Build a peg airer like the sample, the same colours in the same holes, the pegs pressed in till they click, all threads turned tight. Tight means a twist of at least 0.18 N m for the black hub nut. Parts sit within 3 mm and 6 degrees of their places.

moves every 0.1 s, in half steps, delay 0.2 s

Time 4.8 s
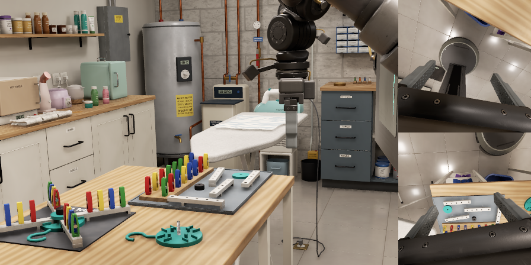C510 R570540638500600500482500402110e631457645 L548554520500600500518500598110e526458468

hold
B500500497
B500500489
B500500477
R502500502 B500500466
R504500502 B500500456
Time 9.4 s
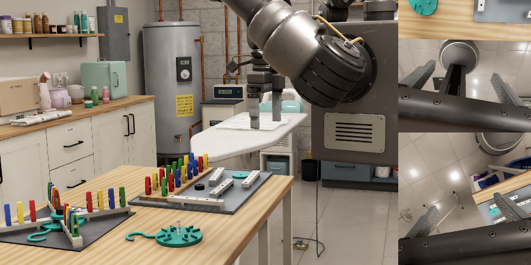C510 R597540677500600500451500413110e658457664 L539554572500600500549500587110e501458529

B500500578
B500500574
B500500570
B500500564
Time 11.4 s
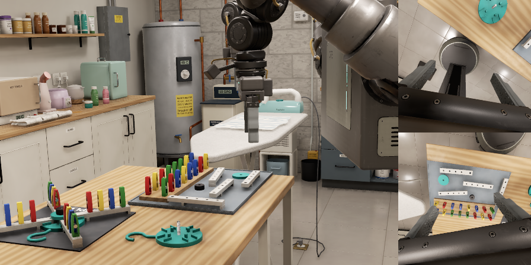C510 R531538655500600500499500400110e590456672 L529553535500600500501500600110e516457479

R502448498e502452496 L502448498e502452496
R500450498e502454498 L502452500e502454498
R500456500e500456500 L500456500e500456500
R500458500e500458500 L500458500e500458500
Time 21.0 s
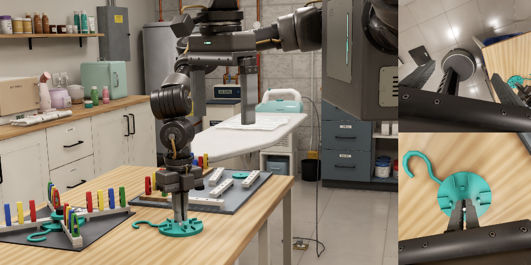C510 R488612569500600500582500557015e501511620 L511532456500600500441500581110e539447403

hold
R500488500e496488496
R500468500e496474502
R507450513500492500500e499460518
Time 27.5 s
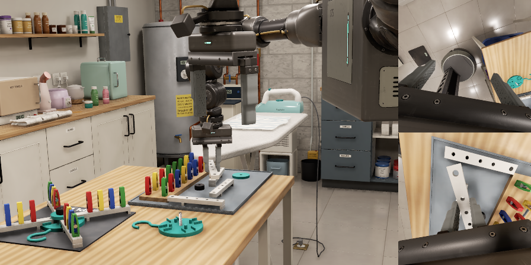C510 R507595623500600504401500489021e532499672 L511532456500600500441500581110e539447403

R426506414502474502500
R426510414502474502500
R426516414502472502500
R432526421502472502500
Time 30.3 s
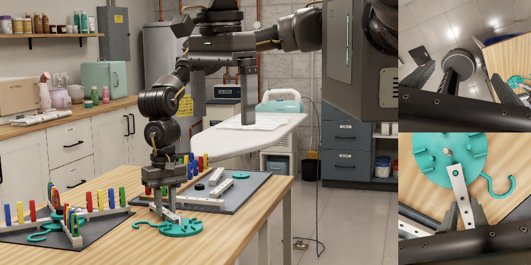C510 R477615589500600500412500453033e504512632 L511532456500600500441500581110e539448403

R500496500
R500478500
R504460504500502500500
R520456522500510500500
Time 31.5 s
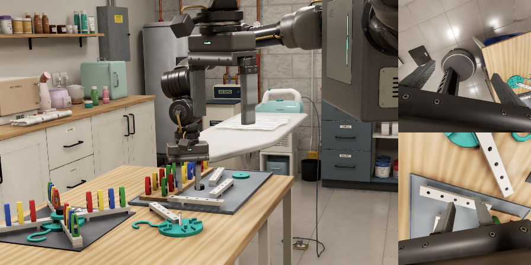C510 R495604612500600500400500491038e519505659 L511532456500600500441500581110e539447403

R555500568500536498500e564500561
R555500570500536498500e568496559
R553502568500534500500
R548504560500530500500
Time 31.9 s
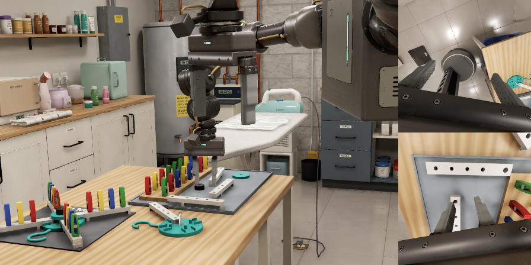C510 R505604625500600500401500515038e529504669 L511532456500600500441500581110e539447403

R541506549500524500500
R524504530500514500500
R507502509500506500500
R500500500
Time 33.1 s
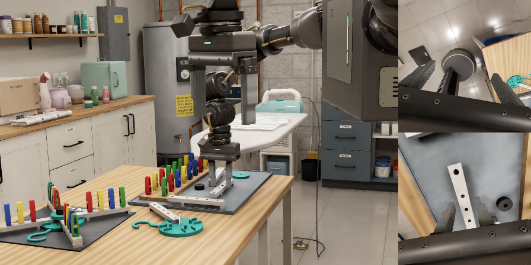C510 R515612637500600500407500537038e544508679 L511532456500600500441500581110e539447403

hold
hold
R500500500
R500500500500500500462
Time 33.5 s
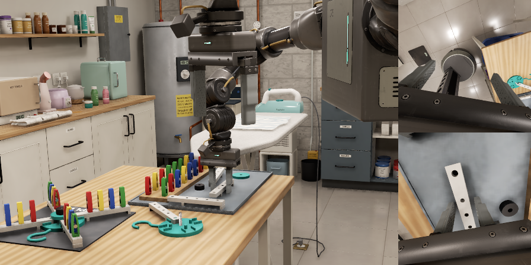C510 R515615637500600500407500537038e543510679 L511532456500600500441500581110e539447403

hold
hold
hold
hold
hold
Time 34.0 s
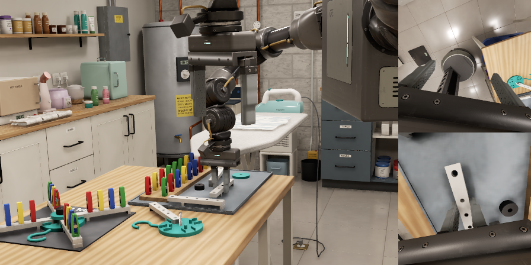C510 R515615637500600500407500537021e543510679 L511532456500600500441500581110e539447403

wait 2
R500480500
R500462494500502500500
R496460466502512498500
R491470435502522498500e444490466
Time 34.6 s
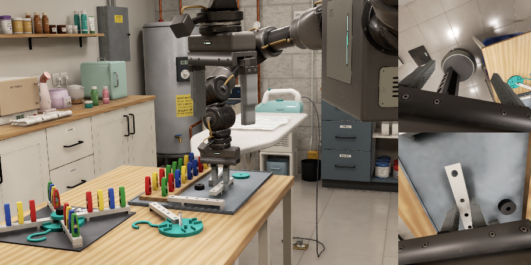C510 R515612637500600500407500537021e544509679 L511532456500600500441500581110e539447403

R484482413502530498500
R483490403504534498500
R485496399504534496500
R485498401502534498500
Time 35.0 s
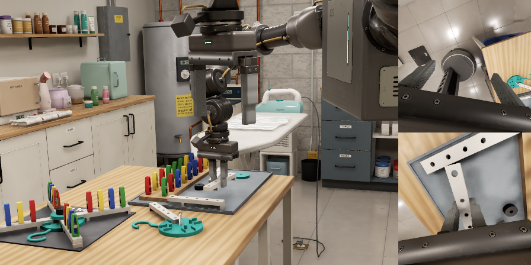C510 R512606620501600502417500555021e530508669 L511532456500600500441500581110e539447403

R487500401502536498500
R487500401502536498500e429500407
R487500401502534496500e431490399
R485502405502532498500e445496406
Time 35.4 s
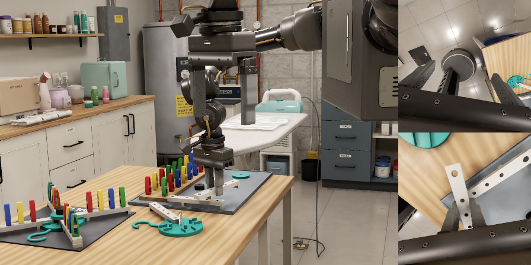C510 R509606599504600503434500575021e514510650 L511532456500600500441500581110e539447403

R488508419500528498500
R492510441500520498500
R498508470500512500500
hold
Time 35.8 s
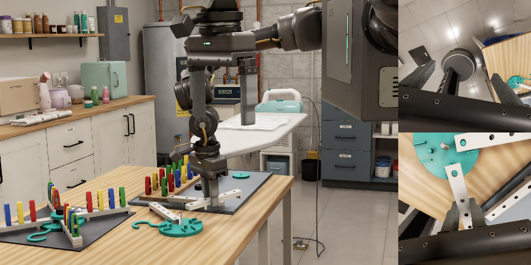C510 R507608582506600504450500587021e505511633 L511532456500600500441500581110e539447403

hold
hold
hold
hold
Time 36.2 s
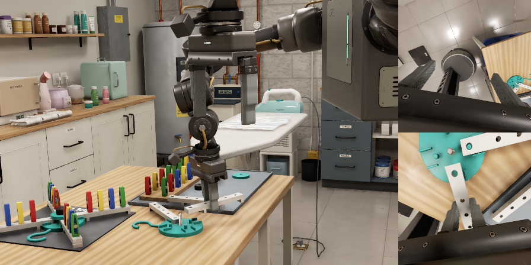C510 R507608581506600503452500588021e505512632 L511532456500600500441500581110e539447403

R500512500500502500500
R500522500500504500500
R500526500
R500522500
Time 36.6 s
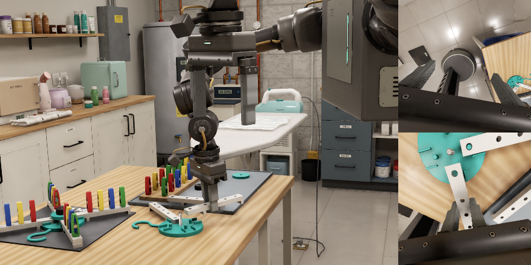C510 R507610580506600503453500588021e505513632 L511532456500600500441500581110e539447403

R500518500
R500514500
R500514500496500506500
R500514498493502512500
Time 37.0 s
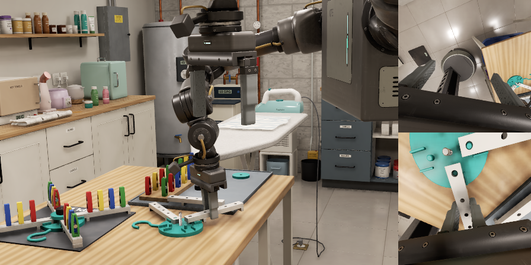C510 R507615580506600503453500588021e505517631 L511532456500600500441500581110e539447403

R500508500495502510500
R502502500498500504500
hold
hold
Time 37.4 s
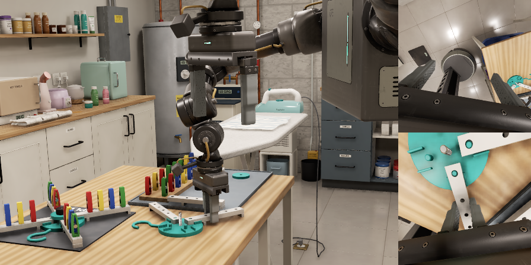C510 R507617580500600500454500589021e507519634 L511532456500600500441500581110e539447403

R500500500500500500512
hold
hold
hold
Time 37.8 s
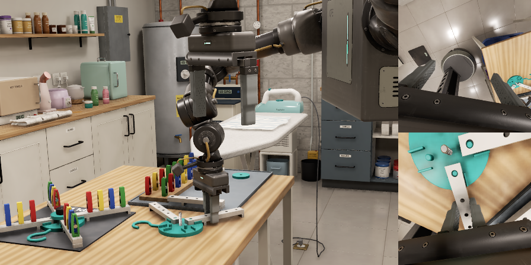C510 R507617580500600500454500589028e507519634 L511532456500600500441500581110e539447403

R500496500
R500478500
R498458502
R495450512500508500500
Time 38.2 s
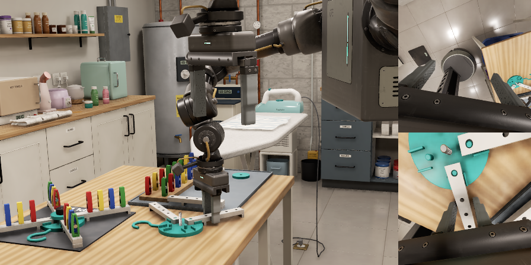C510 R507615580500600500454500589033e507518635 L511532456500600500441500581110e539447403

R492452523500518500500
R486466533500526500500
R483480539500532500500
R483490543500536500500e515482535
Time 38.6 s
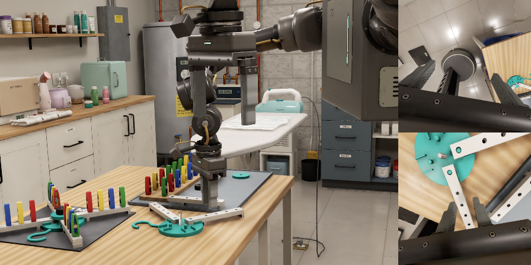C510 R505605585500600500464500593033e508511640 L511532456500600500441500581110e539447403

R483494543500536500500
R483496543500534498500
R483496543500534500500
R483498543500536500500
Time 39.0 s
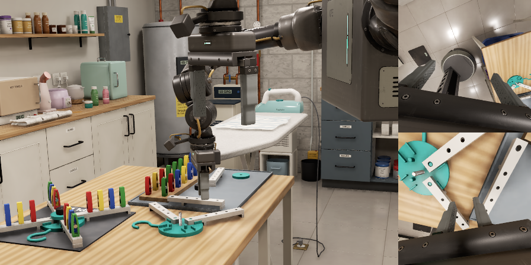C510 R501604594500600500490500599033e511508647 L511532456500600500441500581110e539447403

R483500543500536500500
R483502543500536500500
R481502543500536500500
R483504543500534500500
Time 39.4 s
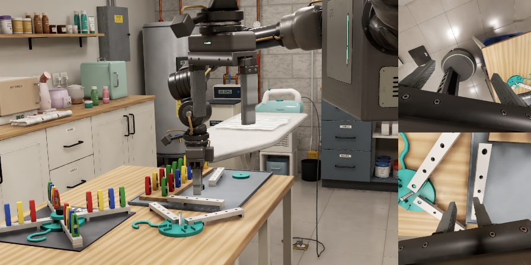C510 R497604603500600500516500599033e516508654 L511532456500600500441500581110e539447403

R485506539500530500500
R490504523500518500500
hold
R500500500
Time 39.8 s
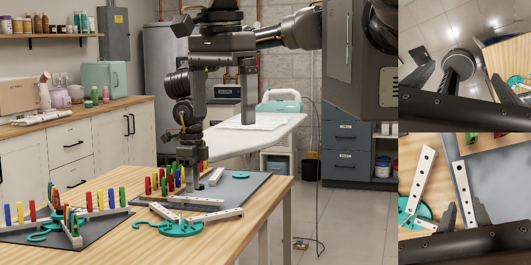C510 R494605610500600499536501593033e519508658 L511532456500600500441500581110e539447403

hold
hold
hold
R500516500
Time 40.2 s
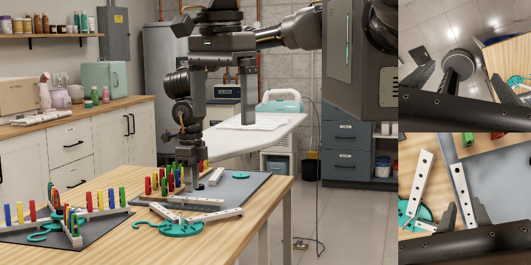C510 R494605610500600499536500593033e520508659 L511532456500600500441500581110e539447403

R500530498502500500500
R500532498
R500524498
R500520500
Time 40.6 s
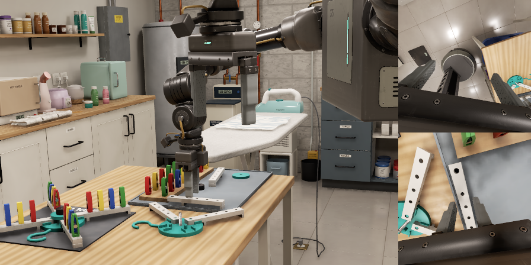C510 R494609610500600500536500593033e519511657 L511532456500600500441500581110e539447403

R500514500
hold
R500502500
R500500500500500500467
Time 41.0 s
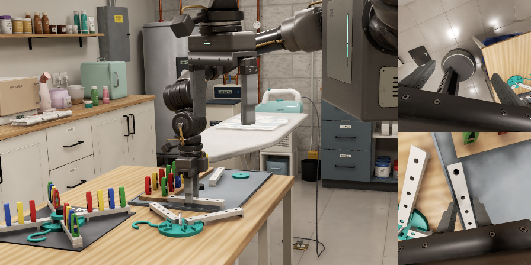C510 R494613610500600500536500593033e519513657 L511532456500600500441500581110e539447403

hold
hold
hold
hold
hold
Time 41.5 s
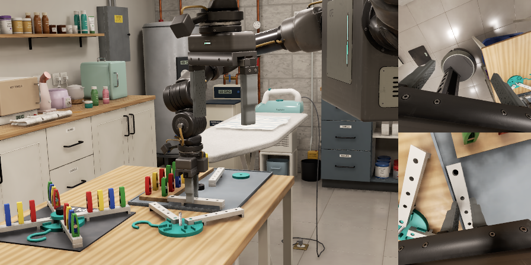C510 R494613610500600500536500593021e519513657 L511532456500600500441500581110e539447403

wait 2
R500480500
R500460496500502500500
R502446472498510500500e486464493
R504444442498522498500e472470472
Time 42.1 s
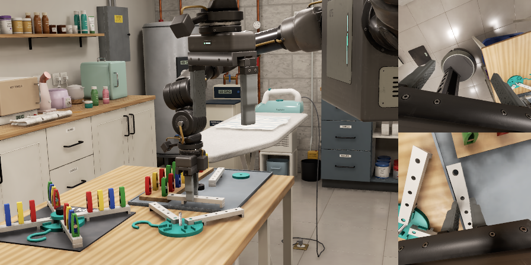C510 R494609610500600500537500593021e519511657 L511532456500600500441500581110e539447403

R506456414500530496500e458484447
R508474396500534496500e446482422
R508488388498534496500e446488412
R506494390496536498500e456502415
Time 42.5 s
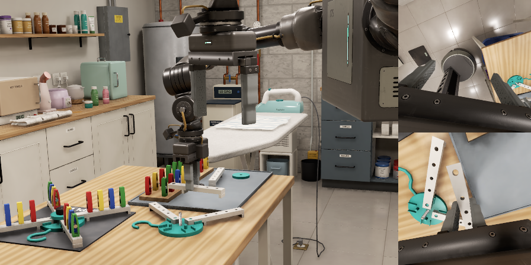C510 R495600593502600499555500584021e510506647 L511532456500600500441500581110e539447403

R508500390496536498500e462514411
R508504388496536498500e465508405
R506508390496536498500e469500401
R506514396496534498500e478512410
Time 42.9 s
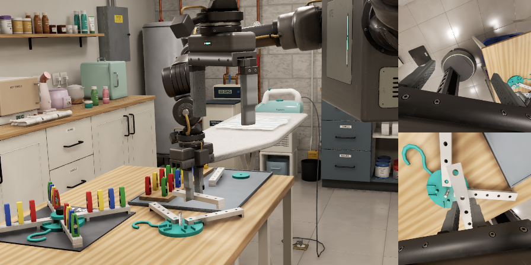C510 R497599570503600497575500567021e502507627 L511532456500600500441500581110e539447403

R506528416498528498500e489528429
R504536446498520500500e498534452
R502526474
R500510494
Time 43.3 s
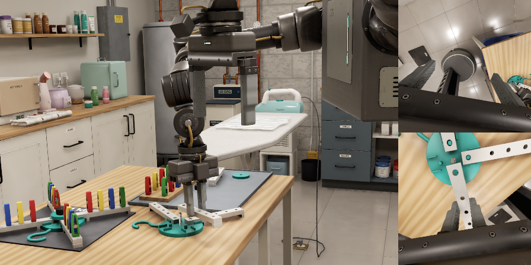C510 R498605552504600495587500550021e499511611 L511532456500600500441500581110e538447403

hold
hold
hold
hold
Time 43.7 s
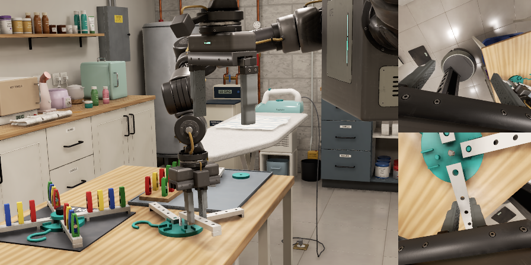C510 R498606551503600494587500549021e499512610 L511532456500600500441500581110e538447403

R498506498500504500500
R498514498500506500500
R500522498
R500526500
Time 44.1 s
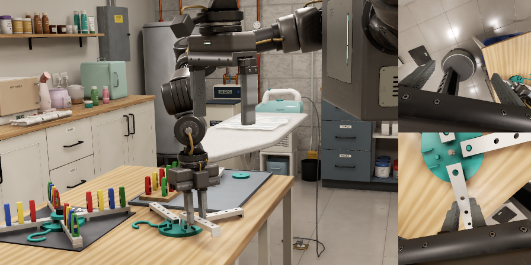C510 R498608550503600494588500547021e499513610 L511532456500600500441500581110e539447403

R500524500
R500518500
R502516500506500504500
R502516500512500507500
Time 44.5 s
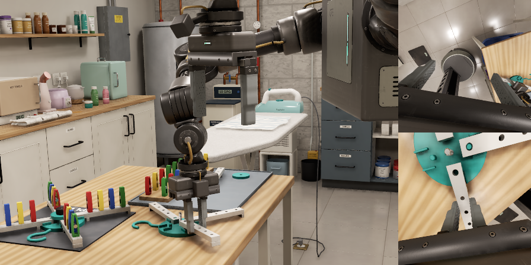C510 R498613550503600494588500547021e500517609 L511532456500600500441500581110e539447403

R500510500510500505500
hold
R500500500
hold
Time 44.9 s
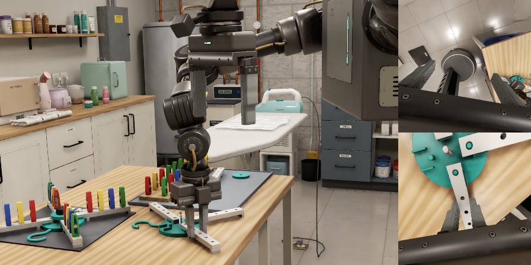C510 R498615550500600500588500547021e500518605 L511532456500600500441500581110e538447403

hold
hold
hold
R502500500
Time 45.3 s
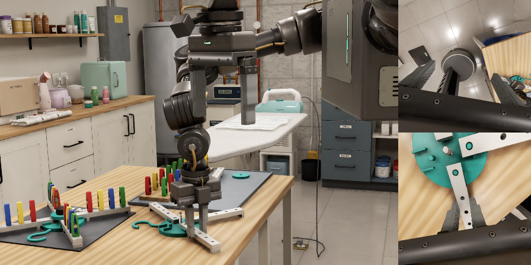C510 R498615550500600500588500547021e500518605 L511532456500600500441500581110e538447403

hold
hold
hold
R500500500500500500512
hold
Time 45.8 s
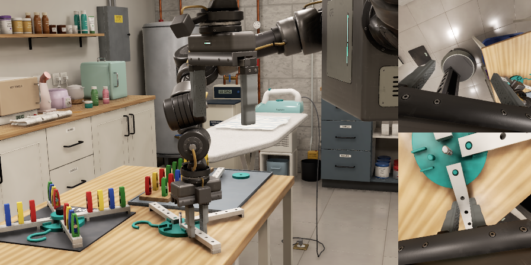C510 R498615550500600500588500547021e500518605 L511532456500600500441500581110e538447403

hold
hold
R500488500
R500468500
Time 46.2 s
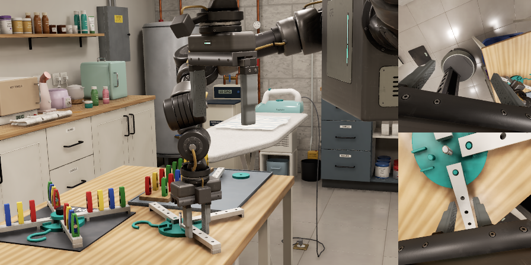C510 R498615550500600500588500547033e500518605 L511532456500600500441500581110e538447403

R503458518500502500500
R508462555500506500500
R510472585500512500505
R511482599500516500500e515480593
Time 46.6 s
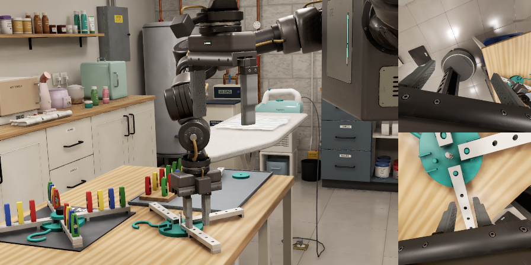C510 R499607555500600500589500545033e499513611 L511532456500600500441500581110e539447403

R512488605500516500500e523482598
R514492605500516498500e531486601
R515496603500516498500e539492601
R515498603500516500500e543488593
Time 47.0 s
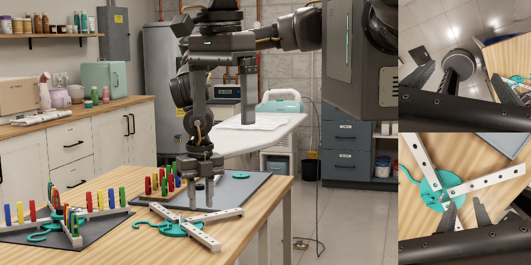C510 R501605574499600500593501536034e502510626 L511532456500600500441500581110e539447403

R514498605500518500500e551490594
R512498605500518500500e557490592
R514500605500516500500
R514498605500516500500
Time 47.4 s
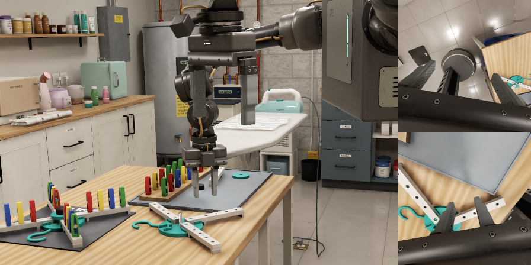C510 R504604599500600500598500522038e515507653 L511532456500600500441500581110e539448403

R514500607502516498500
R513500603502516500500
R512500605500518500500
R513500603500516500500e572484555
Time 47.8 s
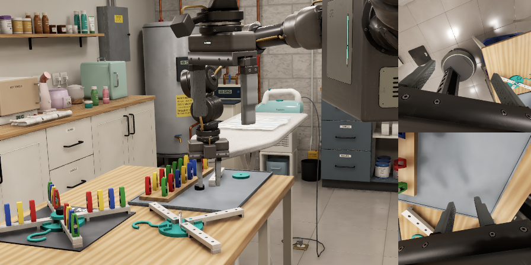C510 R507604622500600500600500510038e530505670 L511532456500600500441500581110e539448403

R514500605500516500500
R512500605500518500500
R512500607500518500500
R512500605502516500500
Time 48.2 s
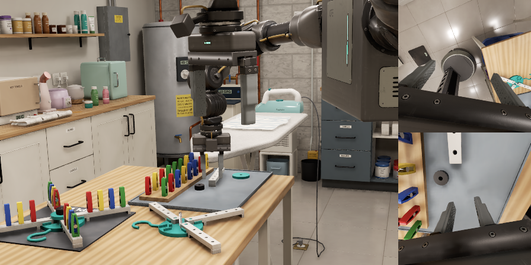C510 R509604645500600500600500497038e546503681 L511532456500600500441500581110e539448403

R513500603502516500500
R513502603500516500500
R513502595500514500500
R510504579500512500500
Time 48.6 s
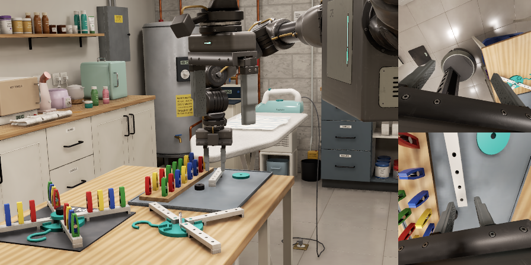C510 R512604667500600500599500485038e559502687 L511532456500600500441500581110e539448403

R506504553502510500500
R502502524
hold
hold
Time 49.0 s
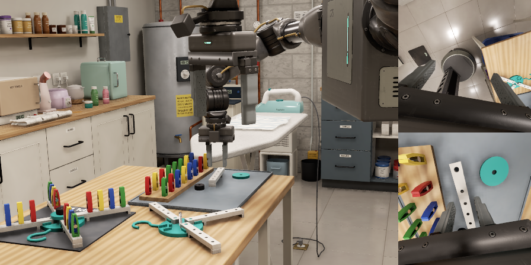C510 R514605679500600500598500478038e563502689 L511532456500600500441500581110e539447403

hold
hold
R500518500e494500498
R500534500e486506495
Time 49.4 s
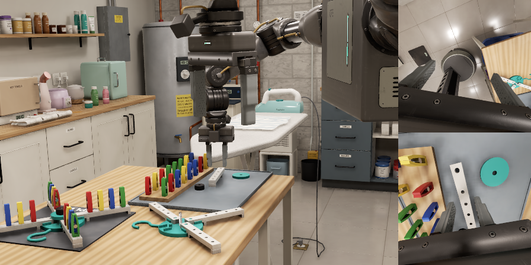C510 R513605679500600500598500478038e563502688 L511532456500600500441500581110e539447403

R500538500e482510493
R500532500
R500526500
R500520498
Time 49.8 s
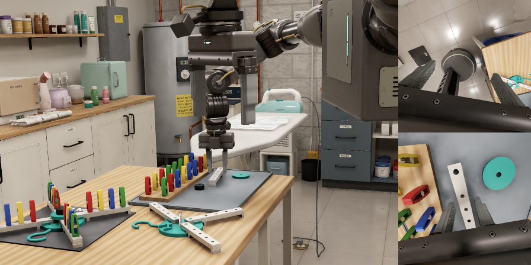C510 R513611679500600500598500478038e561503688 L511532456500600500441500581110e539447403

R500510500
hold
hold
R500498500500500500462
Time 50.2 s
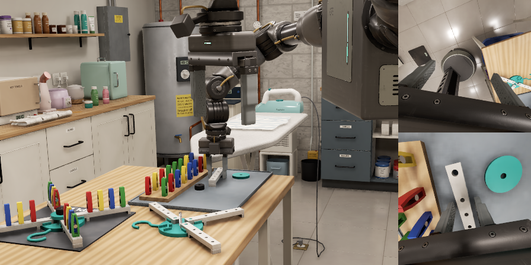C510 R513615679500600500598500478038e559505687 L511532456500600500441500581110e538447403

hold
hold
hold
hold
hold
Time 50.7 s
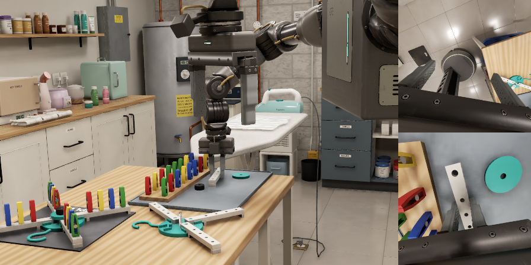C510 R513615679500600500598500478021e559505687 L511532456500600500441500581110e538447403

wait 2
R500482498
R498460494
R492444473
R482440449498502500500
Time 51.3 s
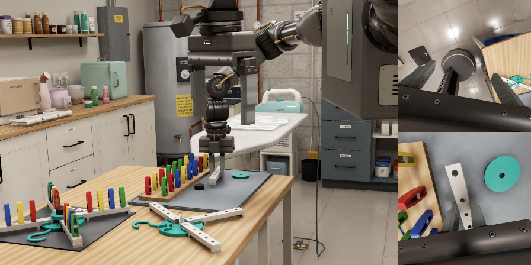C510 R513611679500600500598500478021e561503687 L511532456500600500441500581110e538447403

R469452424498508500500
R463466407498514500500
R461478397498520500500e438494475
R461484397498522500500
